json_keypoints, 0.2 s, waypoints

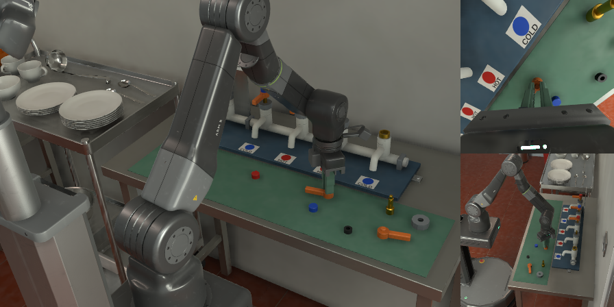R 546 -113 29, 0 0 -100, -72 -69 0, 10. Base. Camera -482 -611 894, 66 51 -55, 56 -82 -9
{"arm": {"points": [546.0, -112.4, 148.9, 556.7, -102.0, 28.9, 534.7, -123.1, 29.0]}, "base": [0.0, 0.0, 0.000]}

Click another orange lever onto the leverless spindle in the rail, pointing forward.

{"arm": {"points": [548.1, -111.8, 159.1, 555.1, -105.1, 39.1, 540.7, -118.9, 39.1]}, "base": [0.1, 0.0, 0.000]}
